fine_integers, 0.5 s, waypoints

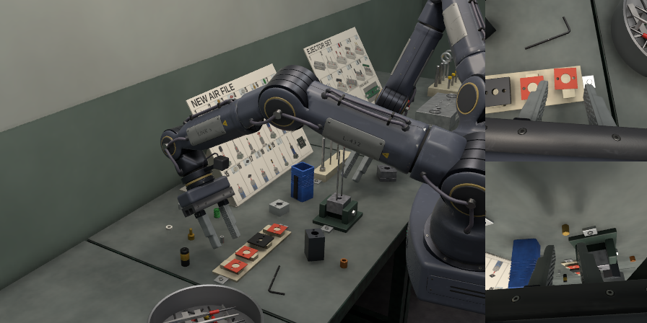R 364 -249 64, 29 60 -74, -90 44 0, 27. L 535 169 73, -53 22 -82, 38 93 0, 45. Base. Camera 77 1126 721, 36 -84 -41, -92 -39 -2
36427,-24887,6354,-13107,20955,5029,2746,53452,16856,7330,-4846,-24891,-1587,4501,0,0,0

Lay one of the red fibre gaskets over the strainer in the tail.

37990,-21701,2363,-13097,20957,5040,2746,53475,16834,7296,-4847,-24889,-1585,4501,4,6,0
